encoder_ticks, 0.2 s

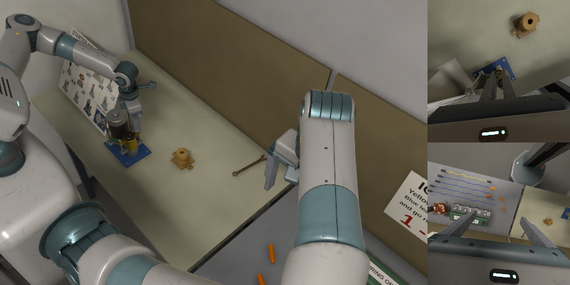R joints -6 122 26 114 -54 91 -146, 424 -429 537, 0 0 -100, 0 100 0, 128. L joints 88 55 -110 115 79 -71 -141, 522 309 137, 0 0 -100, -39 -92 0, 17. Torso joints 880. Base. Camera 11 -585 1202, 47 45 -76, 69 -72 1
1975,3437,2341,3349,1436,3086,387,128,3049,2673,792,3352,2948,1245,441,17,880,0,0,2048

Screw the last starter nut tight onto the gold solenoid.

1973,3437,2340,3350,1435,3084,388,128,3030,2675,816,3350,2944,1233,863,17,881,0,0,2048
